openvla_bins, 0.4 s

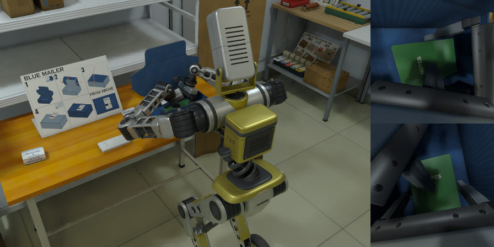R -24 -91 1897, -36 87 33, -56 -48 67, 110. L -34 -90 1883, 33 36 87, 88 -44 -15, 0. Base. Camera 1792, 0 -82 -57

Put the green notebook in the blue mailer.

133 114 123 129 129 128 255 128 128 128 128 128 128 0 128 128 128
